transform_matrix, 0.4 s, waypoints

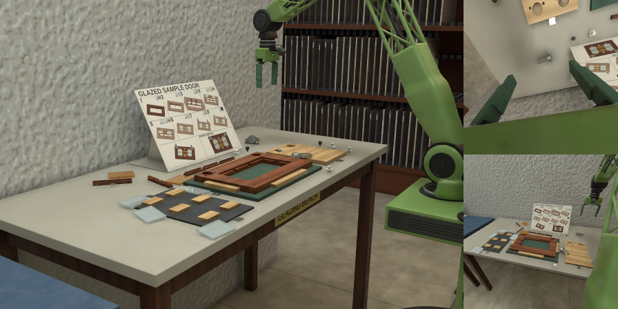R 804 -99 239, 0 0 -100, 0 100 0, 104. Base. Camera -320 1737 497, 56 -79 -25, -82 -58 0
matrix: -1.000 0.000 -0.001 0.804 0.000 1.000 0.000 -0.099 0.001 0.000 -1.000 0.239; gripper: 0.104
base: 0.000 0.000 0.000

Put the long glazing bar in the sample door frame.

matrix: -1.000 0.000 0.000 0.805 0.000 1.000 0.000 -0.099 0.000 0.000 -1.000 0.141
